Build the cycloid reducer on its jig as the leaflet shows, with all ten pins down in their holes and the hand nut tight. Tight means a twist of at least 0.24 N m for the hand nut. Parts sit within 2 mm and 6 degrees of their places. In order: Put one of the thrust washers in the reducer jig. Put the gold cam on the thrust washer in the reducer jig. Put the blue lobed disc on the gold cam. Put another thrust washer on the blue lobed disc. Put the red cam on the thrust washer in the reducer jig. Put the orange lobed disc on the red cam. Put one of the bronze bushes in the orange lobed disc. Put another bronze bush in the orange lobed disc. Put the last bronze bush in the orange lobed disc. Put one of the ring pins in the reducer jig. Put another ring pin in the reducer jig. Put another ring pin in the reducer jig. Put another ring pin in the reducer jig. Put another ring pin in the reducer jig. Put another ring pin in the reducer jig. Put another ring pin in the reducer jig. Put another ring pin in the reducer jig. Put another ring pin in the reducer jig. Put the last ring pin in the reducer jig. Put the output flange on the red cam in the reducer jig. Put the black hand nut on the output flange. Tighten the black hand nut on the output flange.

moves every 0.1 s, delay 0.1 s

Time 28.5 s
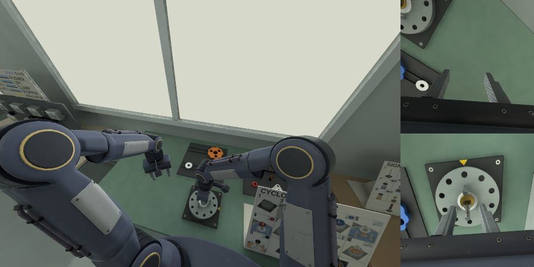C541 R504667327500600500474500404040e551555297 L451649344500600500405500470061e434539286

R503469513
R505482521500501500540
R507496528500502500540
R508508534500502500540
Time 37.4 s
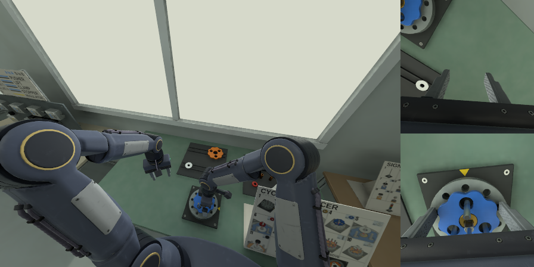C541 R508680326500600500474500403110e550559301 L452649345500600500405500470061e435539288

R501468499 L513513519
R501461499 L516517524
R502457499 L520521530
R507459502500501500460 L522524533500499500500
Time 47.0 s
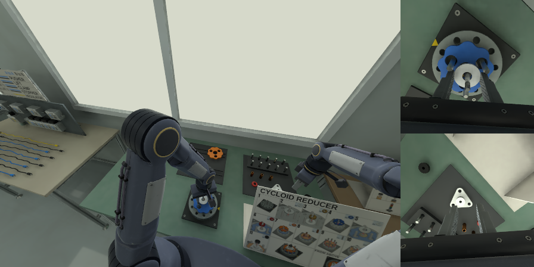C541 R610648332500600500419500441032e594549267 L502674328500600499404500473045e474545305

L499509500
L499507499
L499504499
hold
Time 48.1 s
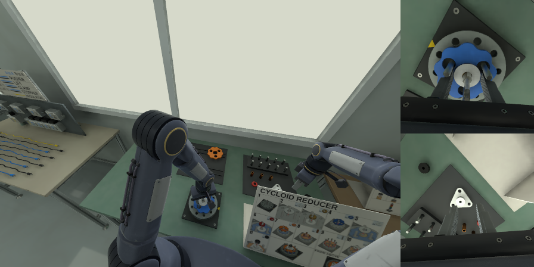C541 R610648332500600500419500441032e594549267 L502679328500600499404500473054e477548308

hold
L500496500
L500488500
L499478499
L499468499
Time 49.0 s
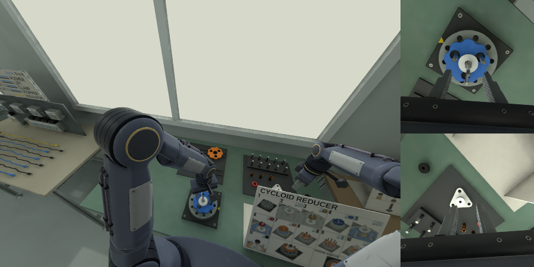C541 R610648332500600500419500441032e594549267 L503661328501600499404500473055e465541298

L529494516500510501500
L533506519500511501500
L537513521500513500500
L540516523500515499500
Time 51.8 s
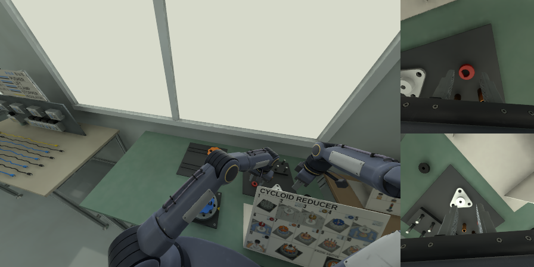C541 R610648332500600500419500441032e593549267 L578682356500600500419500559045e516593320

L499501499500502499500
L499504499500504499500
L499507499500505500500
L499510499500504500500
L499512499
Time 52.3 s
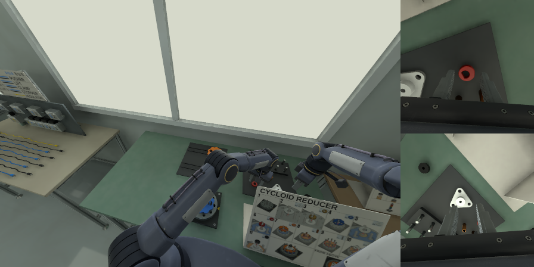C541 R610648332500600500419500441032e593549267 L579684356500600500422500563045e516594320

L499511499
L499506500
hold
hold
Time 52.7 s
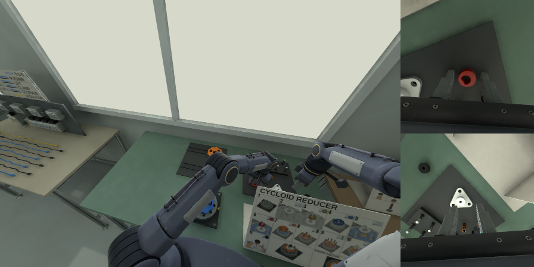C541 R610648332500600500419500441032e593549267 L579689356500600500423500564045e516597321

L499499499500500500460
L499499499500500500460
L499499499500500500460
L498499499500500500463
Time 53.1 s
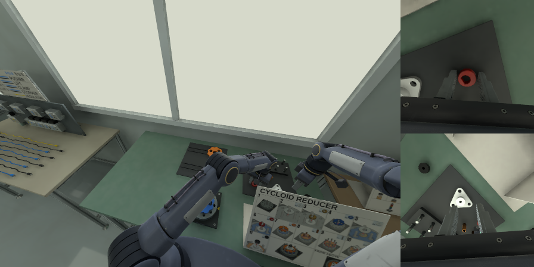C541 R610648332500600500419500441032e593549267 L579689356500600500423500564032e516597320

hold
hold
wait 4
L499491499
L497484498
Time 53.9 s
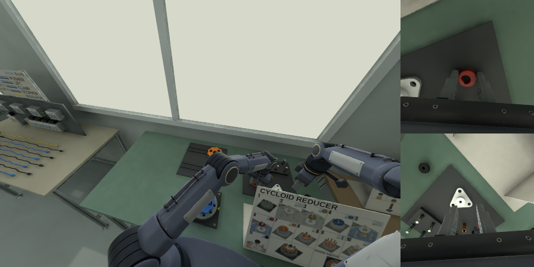C541 R610648332500600500419500441032e593549267 L579689356500600500423500564031e516597321

L489480496
L480481494500501500500
L471482492
L463485490500502500500
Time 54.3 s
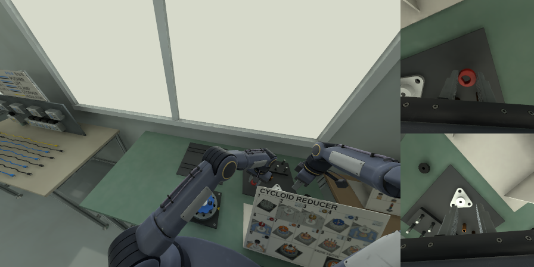C541 R610648332500600500419500441032e593549267 L574682354500600500424500565031e512588320

L456484488500502500500e468462503
L450482486500502500500
L449482485499502500500
L450483485499502501500
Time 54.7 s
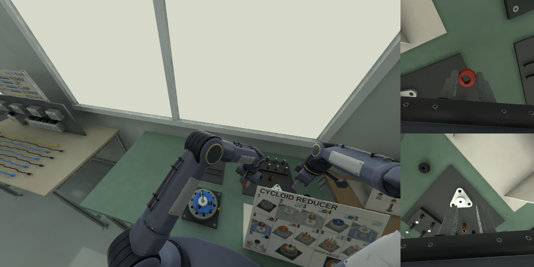C541 R610648332500600500419500441032e593549267 L556675349501600501425500567031e499570320

L450482484500502501500
L451482483500502501500
L450481482499502501500
L450482480499502501500
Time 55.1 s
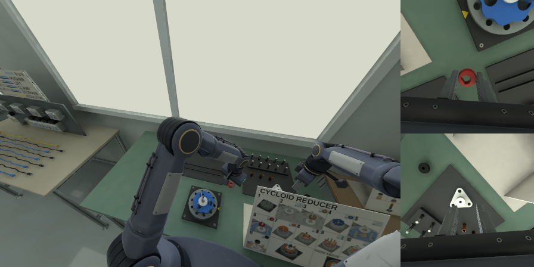C541 R610648332500600500419500441032e593549267 L535667343500600500428500569031e483556316

L451482479499502501500
L453482479500503500500
L459484480
L465488482499501501500
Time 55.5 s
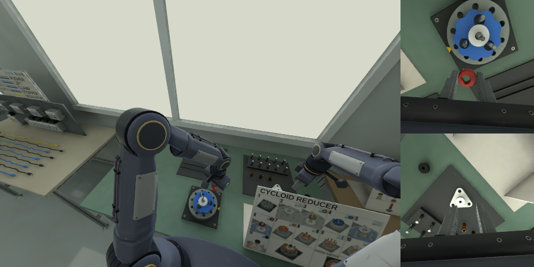C541 R610648332500600500419500441032e594549267 L515660334501600500430500571031e465546308

L471495486499501501500
L478502490
L487508493500501500500
L494511497
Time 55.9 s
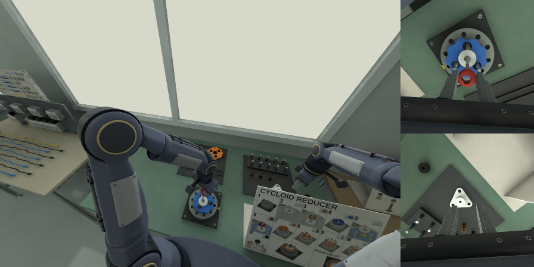C541 R611648332500600500419500441032e594549267 L502657328500600499431500573031e455542302

L498508499
L499503499
hold
hold
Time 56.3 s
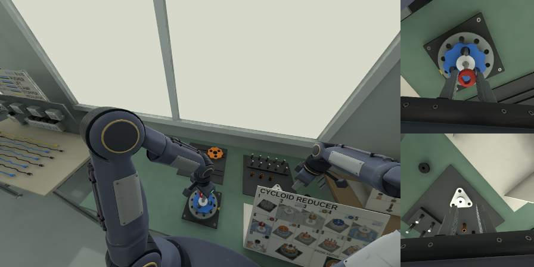C541 R610648332500600500419500441032e594549267 L501661327500600499432500573031e456542303

hold
hold
L500500499
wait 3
L500507499
L501515499500499500500
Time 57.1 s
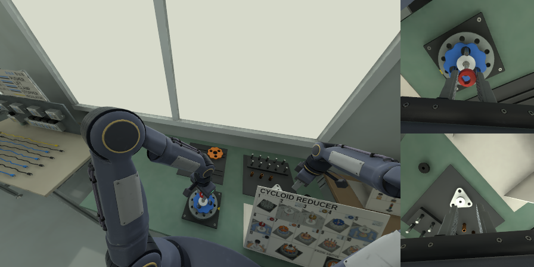C541 R610648332500600500419500441032e594549267 L501661327500600500432500573031e456542303

L501522499
L500526499
L498522500
L498516500
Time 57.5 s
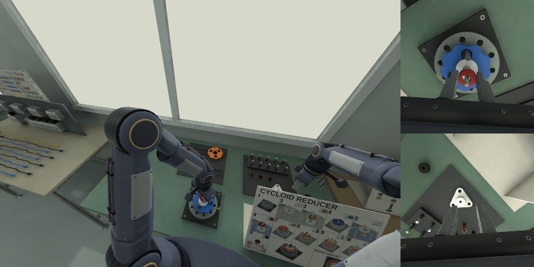C541 R610648332500600500419500441032e594549267 L501672327500600499431500572031e464547310

L498511499
L499508499
L500507499
L499507499
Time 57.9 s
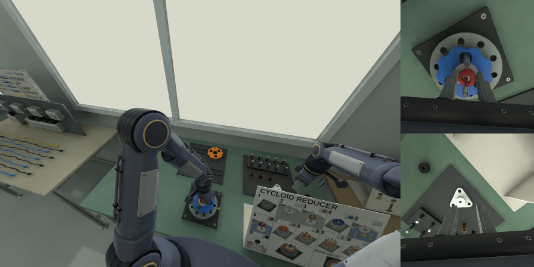C541 R610648332500600500419500441032e594549267 L501677327500600499431500572031e468549313

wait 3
L499500499500500500510
L499500499500500500509
hold
hold
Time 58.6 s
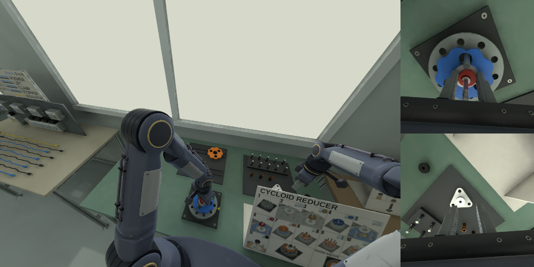C541 R610648332500600500419500441032e594549267 L501678327500600499431500572034e469549313

hold
hold
L500495500
L500488500
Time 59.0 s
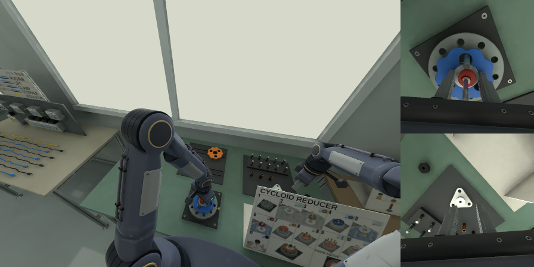C541 R610648332500600500419500441032e594549267 L501677327500600499431500572040e469549313

L499479499
L499470499
L500468501
L501471504500499500500
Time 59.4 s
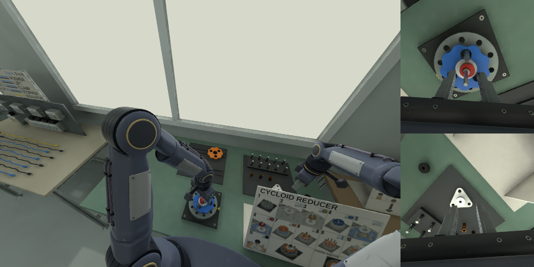C541 R610648332500600500419500441032e594549267 L501667327500600500431500572040e462545308

L502481511500498501540
L505493519500497500540
L508503529500495500540
L509508537500494500540
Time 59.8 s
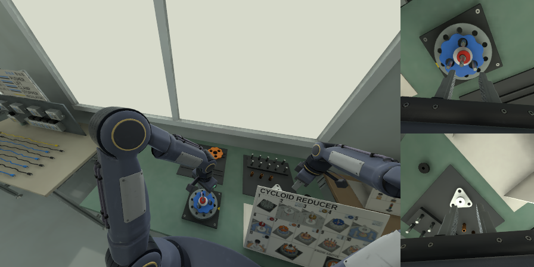C541 R611648332500600500419500441032e594549267 L503661334500600499428500570048e458544306

L511510543500493500540
L512512548501492500540
L513512549501492500500
L513512550501491500500
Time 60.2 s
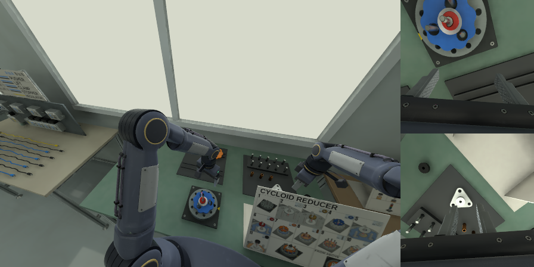C541 R610648332500600500419500441032e594549267 L508666353499600499421500561105e465551316

L513512551501491499500
L513512551501492499500
L513512550501492500500
L514513551501492500500
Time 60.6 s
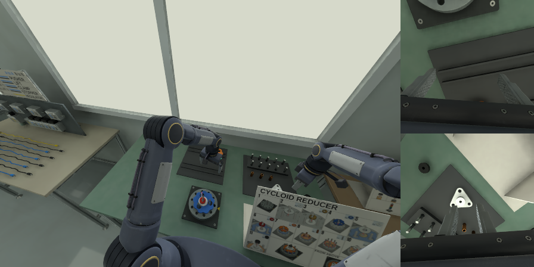C541 R610648332500600500419500441032e594549267 L514671376500600499414500551109e472563328

L513512550501492499500
L513512550501492499500
L512511547501492500500
L511509540501493500500
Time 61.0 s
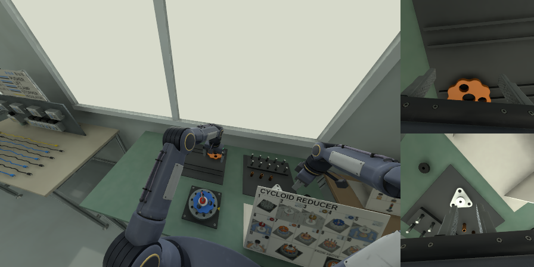C541 R610648332500600500419500441032e593549267 L520677398500600499408500540109e480581338

L508507531501495500500
L506505521501496499500
L503502511
L500500504
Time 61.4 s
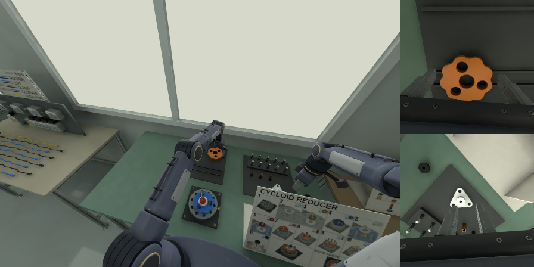C541 R610648332500600500419500441032e593549266 L524680410500600500406500533109e487603343

hold
hold
hold
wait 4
L498503498
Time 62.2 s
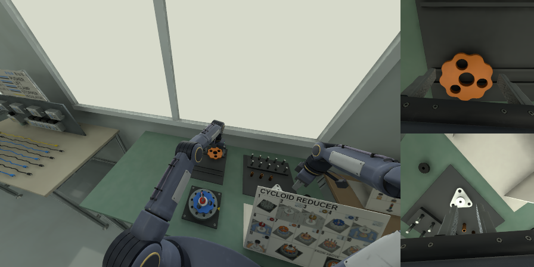C541 R610648332500600500419500441032e593549266 L524680411500600500406500533109e487604343

L498508498
L499511499
L499511499500500501500
L499510499
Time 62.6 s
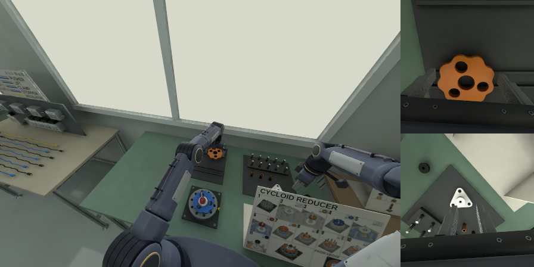C541 R610648332500600500419500441032e593549266 L524684411500600500406500533109e487605343

L499507499
L499504498
hold
hold
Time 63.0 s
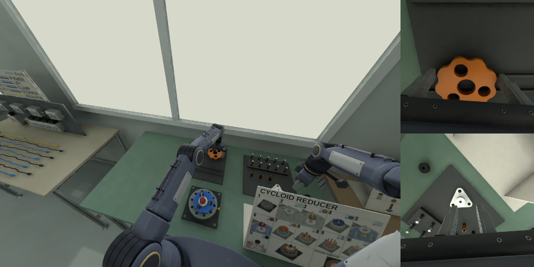C541 R610648332500600500419500441032e593549266 L524687411499600500406499533109e488608343

L499499499500500499460
L499499499500500499460
L498499499500500500460
hold
L499500498500500500460
